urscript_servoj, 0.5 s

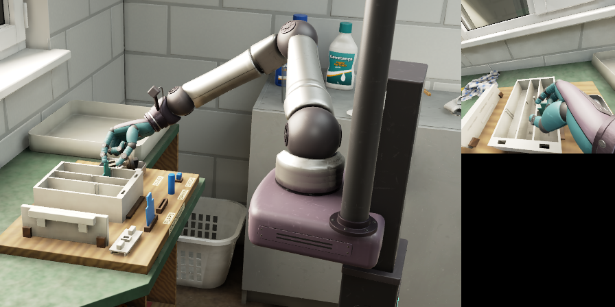R joints 69 70 54 89 14 30 -37, 592 -126 135, 3 74 -68, 100 -6 -2, 14, tips 16 28 125, 15 69 126, 7 43 66, -10 42 58, -22 41 53. Torso joints 741. Base. Camera -169 1258 819, 28 -88 -39, -95 -32 4
servoj([1.2104, 1.2207, 0.9463, 1.5486, 0.2454, 0.5222, -0.6534])
rq_move(219)
set_thumb([0.016, 0.028, 0.125])
set_index([0.015, 0.069, 0.126])
set_middle([0.007, 0.043, 0.066])
set_ring([-0.010, 0.042, 0.058])
set_little([-0.022, 0.041, 0.053])
set_torso([0.741])
set_base([0.000, 0.000, 0.0000])

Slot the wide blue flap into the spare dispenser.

servoj([1.4536, 1.1487, 1.0521, 1.9892, 0.2405, 0.3756, -0.7635])
rq_move(217)
set_thumb([0.016, 0.026, 0.124])
set_index([0.015, 0.067, 0.125])
set_middle([0.007, 0.044, 0.074])
set_ring([-0.010, 0.041, 0.065])
set_little([-0.022, 0.040, 0.057])
set_base([0.000, 0.000, 0.0001])
